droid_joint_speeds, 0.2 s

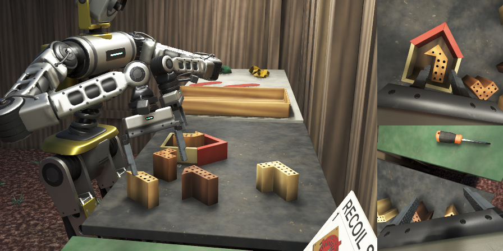R joints 35 67 -26 119 -118 98 -95, 425 -362 153, 30 -11 -95, -74 -65 -16, 110. L joints 73 24 -85 133 -119 109 119, 316 64 121, 31 9 -95, 27 -96 0, 48. Torso joints 441. Base. Camera 821 -1196 505, -35 90 -27, 93 36 -1

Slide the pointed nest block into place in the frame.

[0.01, 0.00, 0.00, 0.00, 0.01, 0.01, 0.00, 0.00, 0.14, 0.08, -0.31, -0.07, -0.08, -0.31, 0.04, 0.56, -0.005, 0.000, 0.000, 0.00]
